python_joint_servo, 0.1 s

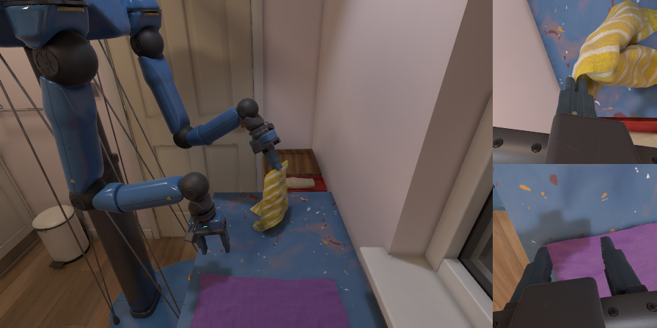R joints 5 -19 123 1 -96 -95, 346 -236 916, 14 0 -99, 99 -1 14, 60. L joints -21 9 113 8 -91 -102, 537 10 1052, 44 -31 -84, -69 48 -54, 2. Torso joints 788. Base. Camera 497 -779 1504, -7 87 -48, 100 6 -5
right.servo_j([0.086, -0.331, 2.144, 0.011, -1.669, -1.650])
right.gripper.move(0.060)
left.servo_j([-0.363, 0.166, 1.975, 0.133, -1.586, -1.776])
left.gripper.move(0.002)
torso.move(0.788)
base.move(0.000, 0.000, 0.000)

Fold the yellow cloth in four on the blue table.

left.servo_j([-0.351, 0.208, 1.883, 0.133, -1.566, -1.794])
left.gripper.move(0.003)
